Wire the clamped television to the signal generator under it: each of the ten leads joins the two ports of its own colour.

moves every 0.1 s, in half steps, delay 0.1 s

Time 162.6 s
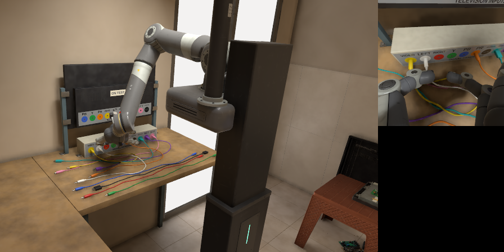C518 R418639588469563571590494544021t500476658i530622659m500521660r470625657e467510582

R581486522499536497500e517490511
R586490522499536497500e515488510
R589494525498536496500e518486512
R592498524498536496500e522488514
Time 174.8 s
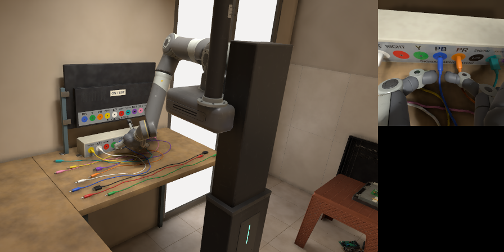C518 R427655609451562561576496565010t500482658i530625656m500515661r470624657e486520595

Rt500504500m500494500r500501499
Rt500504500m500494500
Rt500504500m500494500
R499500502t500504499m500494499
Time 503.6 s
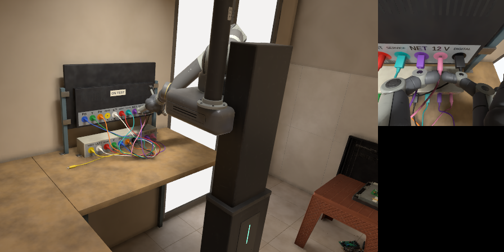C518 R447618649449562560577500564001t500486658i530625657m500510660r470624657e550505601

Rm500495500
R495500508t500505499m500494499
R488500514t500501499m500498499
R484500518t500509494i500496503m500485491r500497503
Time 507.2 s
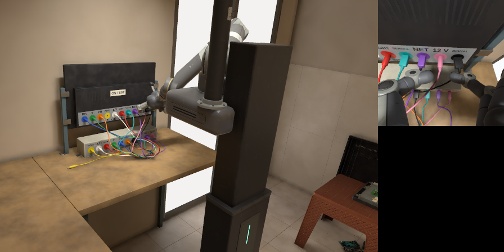C518 R448614648449565556574500567030t500473658i530624657m500526661r470625657e551499599

R498476463498486496500
R491482458499474494500
R485486454497468493500
R476488449497466493500t500501500
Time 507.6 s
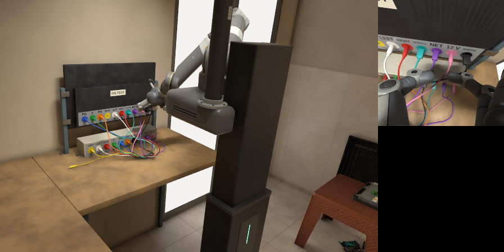C518 R447609639445569548565499576022t500476658i530625657m500521660r470625657e550488596

R470490440497464493500
R464492434497464493500
R458492429499466494500
R451492425500466493500
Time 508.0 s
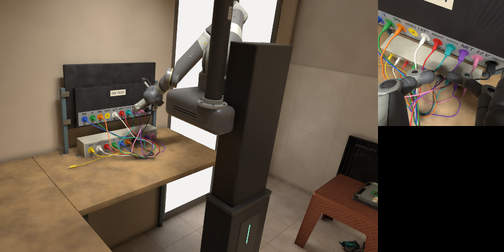C518 R440607624438572531542497591021t500477658i530625657m500521660r470625657e547482594

R449494421500466493500
R445496419500468493500
R444496418500470493500
R443498420500472493500
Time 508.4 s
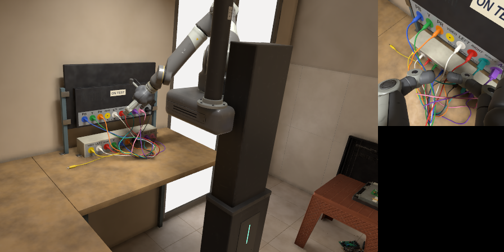C518 R428606606437576515518495598021t500477658i530625657m500521660r470625657e536477593

R440498420502472494500
R439500422502474494500
R439500422502474494500
R439502422502474494500
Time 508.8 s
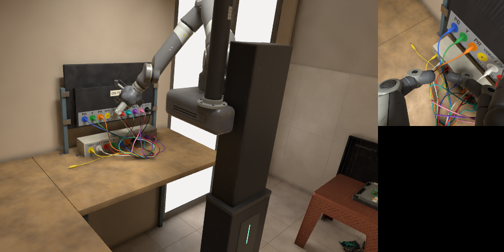C518 R415606588439579503496493600021t500477658i530625657m500521660r470625657e519473591

R436504422503474492500
R435506424504474493500
R434510426504474493500
R434516426504474493500
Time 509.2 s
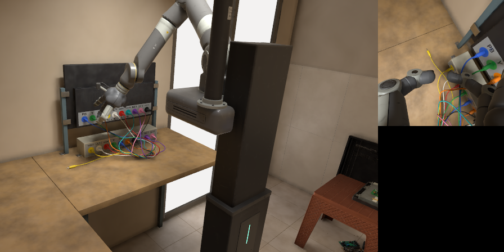C518 R400607570443582493476492597021t500477658i530625657m500521660r470625657e499470584

R433524430505472492500
R435534438508472491500
R440552453511470490500
R452570471511470490500
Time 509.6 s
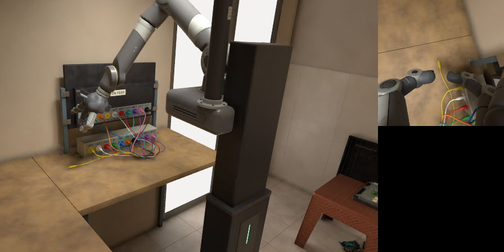C518 R386614556451586485455489588021t500477658i530625657m500521660r470625657e478473574

R472584496511476490500
R488590518512480493500
R500588526510486495500
R505582525510492495500
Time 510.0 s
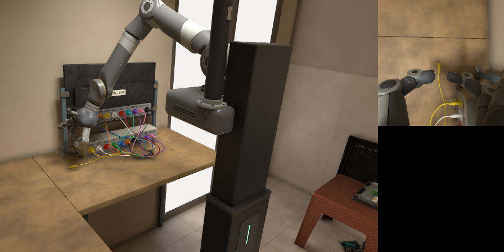C518 R380633556460590484438486577021t500477658i530625657m500521660r470625657e463486569

R503570517507496497500
R500556507
R502532504
hold
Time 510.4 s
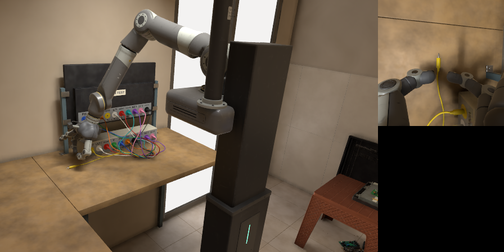C518 R381648559462592486436485575021t500477658i530625657m500521660r470625657e458499570

R500498500
hold
R498504499
R491520492500498500500
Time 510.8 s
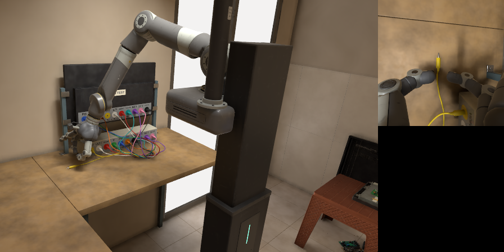C518 R381648559462591487436484575021t500477658i530625657m500521660r470625657e458500570

R482538484
R478542486503498499500
R480538490
R486530493500500500500
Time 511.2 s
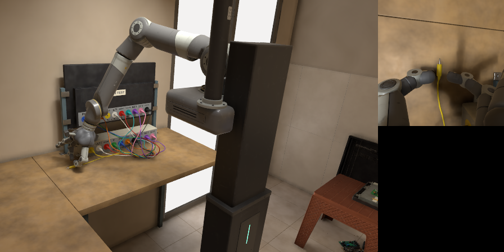C518 R377656556463592487434484574021t500477658i530625657m500521660r470625657e454507567

R492522495
R497512498
hold
hold
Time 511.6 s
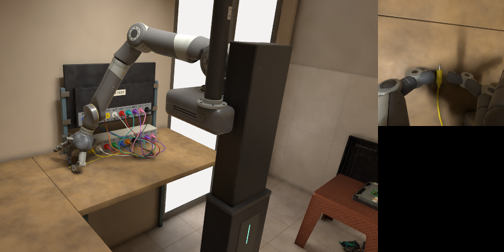C518 R375660555463592486434484574021t500477658i530625657m500521660r470625657e452512566

R502506501499498502500t500504500m500495500
R501510503499496502500
R502508501t500504500m500495500
Rt500503501m500495500
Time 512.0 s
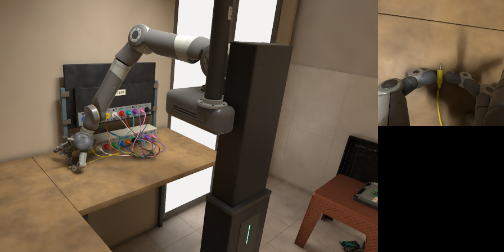C518 R375661556462591485433484573014t500480657i530625657m500517660r470625657e452513567

Rm500495500
Rt500502501m500495500
Rt500503501m500494500
Rt500503501m500494500
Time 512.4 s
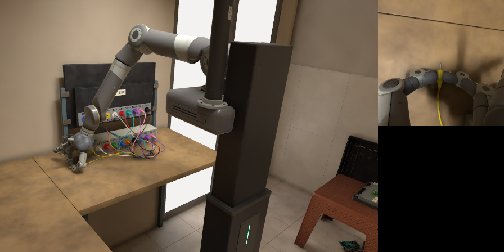C518 R375661555462591485433485573006t500483657i530625657m500512661r470625657e453514567

Rt500499501m500499499
R497504501t500500499i500499501m500496497r500499501
R494494494500498500500t500502498i500495504m500494495r500495504
R491484485500496500500t500504498i500492507m500493495r500491508
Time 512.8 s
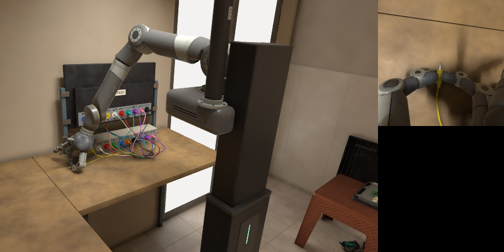C518 R375661555463592485433485573005t500482657i530624657m500510660r470624657e453513567

R485480469502492501500t500503498i500492506m500495497
R480484458502488501500t500503499i500492506m500496499r500492506
R478498457500488500500i500493505m500497499r500494504
R479510460500490500500i500493505
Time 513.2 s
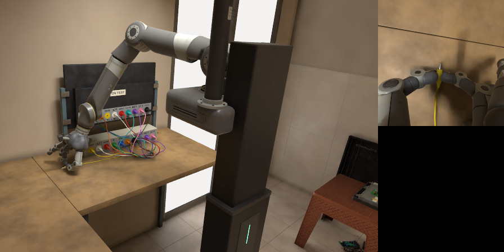C518 R371658548463591483428484568004t500482658i530614665m500510660r470614666e450511564

R486518470500492500500r500496502
R490518482r500496502
R495512492
hold
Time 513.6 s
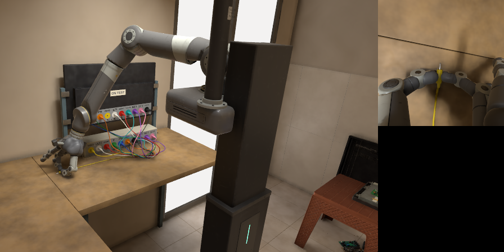C518 R368661542464592481425484565004t500483658i530609669m500510660r470608669e447515560

Rr500498501
Rt500503498i500498501m500495498r500496502
Rt500503499m500496499r500496502
Rt500501500i500499500m500499500r500500501
R500502500t500499500i500502499m500501500r500502499
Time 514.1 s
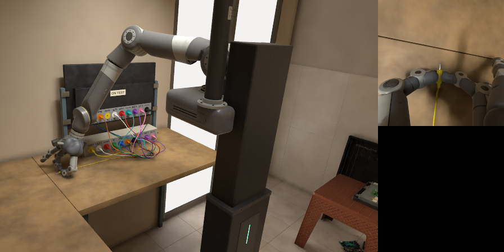C518 R368661542464591481425484565004t500483657i530607670m500510660r470605671e447515560

Rt500497500i500502499m500502500
Rt500496500m500504500r500501499
Rt500495500m500505500
Rt500491501i500508495m500509500r500509494
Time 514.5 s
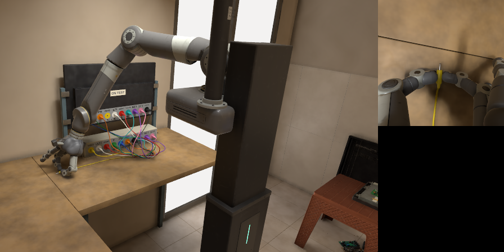C518 R368661542464591481425484565008t500481657i530609669m500513660r470607670e447515560

Rt500491502i500512491m500507500r500512492
Rt500492502i500512491r500514490
Rt500493502i500509493r500510493
R503502499497498501500i500505495r500506495
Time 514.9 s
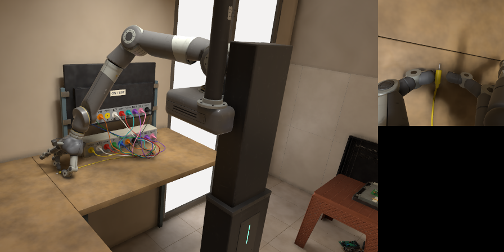C518 R368661542464591481425484565022t500475657i530620661m500520660r470619661e447515560

R508500503487500508500i500503497r500503497
R510498507479502517500t500497503i500503497r500502498
R511496512475502524500
R508496513474502526500
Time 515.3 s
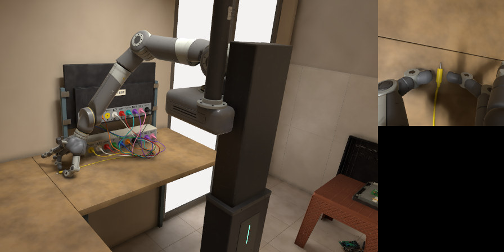C518 R369660543457586472427485566025t500472658i530621660m500521660r470624657e454520570

R508498510472502525500t500500501i500505496
R505498510475500524500t500501501
R503498509485500516500t500502500i500503497
R501498506t500503499
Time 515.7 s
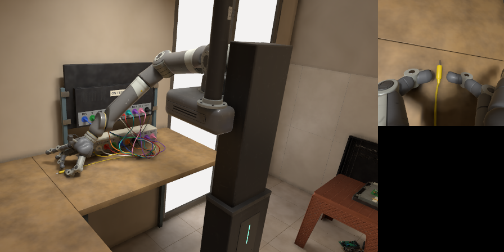C518 R371660545444571458429485569026t500472659i530625657m500521660r470625657e477539588

Rt500505499
Rt500504499
R502500501499502502500t500505499m500496500
R504506501499512502500t500505499m500495500
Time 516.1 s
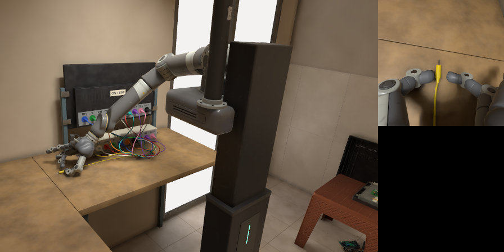C518 R371660545443570458430485570022t500476659i530625657m500521660r470625657e480543589

R506514499498518499500m500495500
R504510498498512499500t500504500m500495500
Rm500495500
Rt500502501m500495500
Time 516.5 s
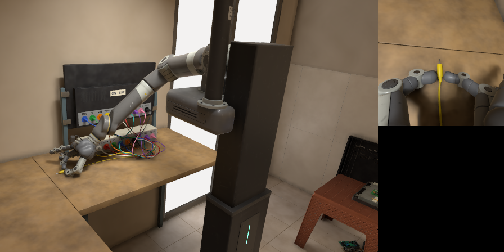C518 R372661544439570462436486576010t500481657i530625657m500515660r470625657e482544590

R499506504t500503501m500495500
Rt500504501m500495500
R498506503502502501500m500495500
Rt500503498i500499501m500493496r500499501
